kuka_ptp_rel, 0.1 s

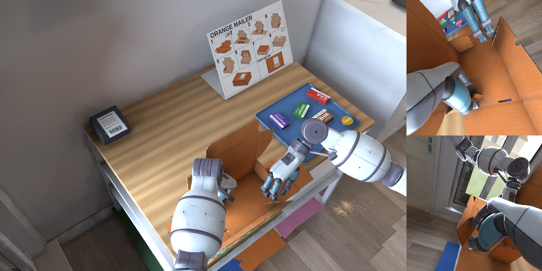R joints 44 31 -27 94 85 -83 -51, 609 -109 861, -17 22 -96, 12 97 20, 24, tips 21 36 153, 30 80 154, 6 81 154. L joints 70 29 -64 82 67 -75 -32, 716 73 822, -6 30 -95, -22 92 31, 0, tips 23 -41 153, 30 -60 153, 6 -59 151. Torso joints 518. Base. Camera 275 486 1996, 48 -37 -79, -60 -80 1

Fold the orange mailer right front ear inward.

R: PTP_REL {A1 -0.09, A2 -0.04, A3 -0.06, A4 0.19, A5 -0.14, A6 0.03, A7 0.31}
R: GRIP(25.0)
L: GRIP(0.2)
